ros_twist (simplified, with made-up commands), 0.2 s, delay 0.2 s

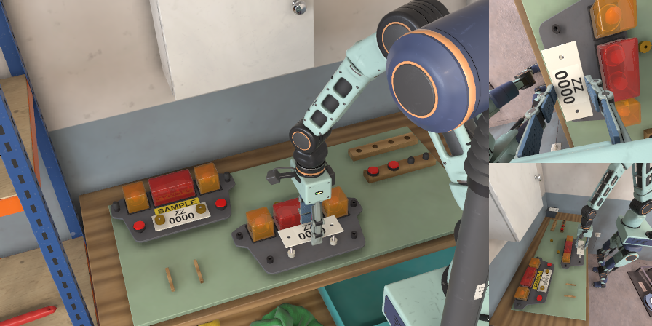R 401 189 109, 1 0 -100, 100 0 1, 54. Base. Camera -565 561 1187, 74 -18 -64, -30 -95 -8

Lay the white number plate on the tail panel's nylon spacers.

twist: {linear: {x: -0.001, y: 0.000, z: -0.026}, angular: {x: 0.00, y: 0.00, z: 0.00}}
gripper: {position: 0.049}
cmd_vel: {linear: {x: 0.000, y: 0.000}, angular: {z: 0.00}}
